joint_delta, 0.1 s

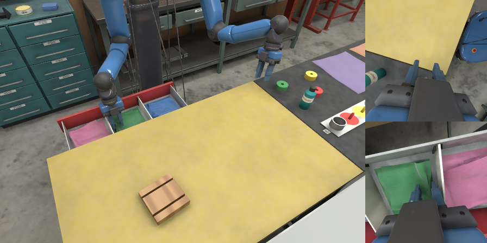R joints 32 -15 111 5 -87 -32, 339 -353 748, 18 0 -98, 0 -100 0, 28. L joints 19 17 103 19 -113 -97, 533 298 907, 19 -26 -95, -98 -8 -17, 37. Torso joints 668. Base. Camera 1138 -458 1564, -60 34 -73, 49 87 0

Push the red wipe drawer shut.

R500500500500500500499 B500500500
